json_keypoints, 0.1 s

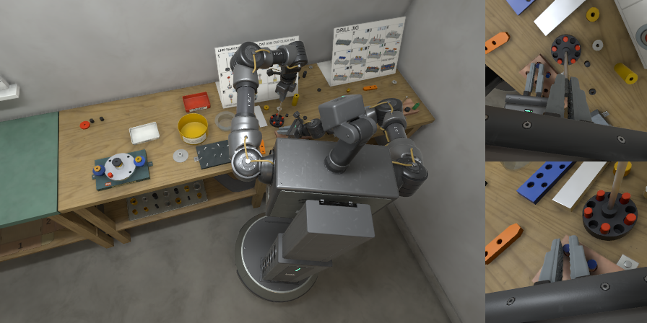R 494 88 40, 32 70 -64, 91 -42 0, 11. L 579 104 196, 0 0 -100, 86 -51 0, 7. Base. Camera -361 281 1244, 48 -1 -88, 7 -100 4
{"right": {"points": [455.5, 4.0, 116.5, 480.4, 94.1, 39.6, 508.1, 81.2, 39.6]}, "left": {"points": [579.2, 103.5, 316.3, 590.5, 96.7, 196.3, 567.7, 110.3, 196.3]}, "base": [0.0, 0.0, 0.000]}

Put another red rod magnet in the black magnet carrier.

{"right": {"points": [455.7, 3.9, 126.2, 481.4, 93.7, 49.4, 507.4, 81.6, 49.4]}, "left": {"points": [579.0, 103.5, 317.1, 587.5, 98.3, 197.1, 570.3, 108.6, 197.1]}}
